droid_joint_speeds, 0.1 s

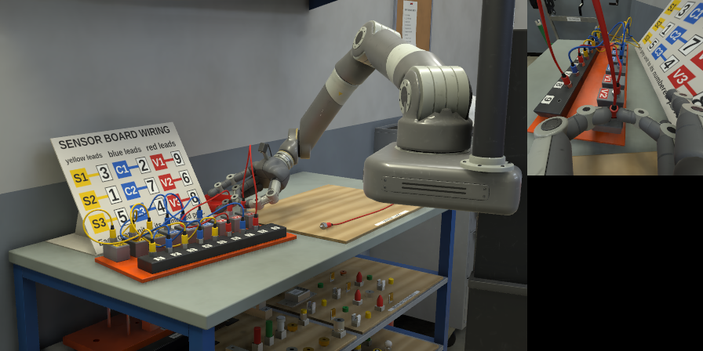R joints 60 70 24 77 6 83 -71, 580 -218 67, 26 83 -50, 95 -30 0, 7, tips 0 -18 158, 30 94 177, 0 12 161, -30 94 176. Torso joints 866. Base. Camera -159 1385 506, 38 -90 -20, -92 -39 1

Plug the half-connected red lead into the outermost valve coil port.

[0.00, 0.00, 0.00, 0.00, 0.00, 0.00, 0.00, 0.94, 0.000, -0.012, -0.001, 0.000, 0.000, 0.000, 0.000, 0.010, -0.001, 0.000, 0.000, 0.000, 0.000, 0.000, 0.000, 0.00]
